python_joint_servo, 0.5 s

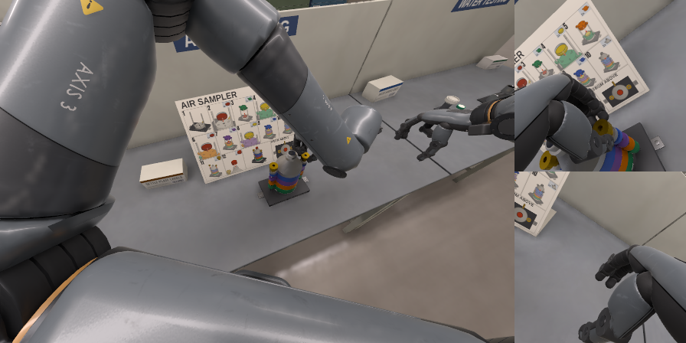R joints 82 108 -85 124 94 -41 14, 541 -343 237, 1 0 -100, 93 37 1, 65, tips 17 6 123, 27 88 125, 6 88 125, -13 41 67. L joints 128 20 -114 108 93 -72 144, 506 -67 171, 1 0 -100, -78 -63 -1, 18, tips 17 -30 123, 25 -65 124, 6 -64 124, -13 -40 66. Torso joints 721. Base. Camera 121 14 585, 57 12 -81, 20 -98 0
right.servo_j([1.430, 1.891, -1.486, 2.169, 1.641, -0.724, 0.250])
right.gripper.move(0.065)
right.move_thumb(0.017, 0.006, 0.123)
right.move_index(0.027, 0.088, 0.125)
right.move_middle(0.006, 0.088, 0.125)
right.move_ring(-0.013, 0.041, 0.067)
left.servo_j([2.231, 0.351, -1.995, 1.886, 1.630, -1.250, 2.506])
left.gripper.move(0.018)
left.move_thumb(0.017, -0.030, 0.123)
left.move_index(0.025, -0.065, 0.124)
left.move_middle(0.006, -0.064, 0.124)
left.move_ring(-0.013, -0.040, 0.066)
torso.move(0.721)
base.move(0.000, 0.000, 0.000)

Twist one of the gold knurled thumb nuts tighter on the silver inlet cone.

right.servo_j([1.432, 1.891, -1.485, 2.163, 1.649, -0.727, 0.243])
right.gripper.move(0.066)
right.move_index(0.028, 0.088, 0.125)
right.move_ring(-0.013, 0.041, 0.066)
left.servo_j([2.249, 0.454, -2.059, 2.025, 1.384, -1.062, 2.331])
left.gripper.move(0.001)
left.move_thumb(0.021, -0.065, 0.106)
left.move_index(0.023, -0.045, 0.117)
left.move_middle(0.006, -0.046, 0.116)
left.move_ring(-0.013, -0.040, 0.060)
torso.move(0.719)
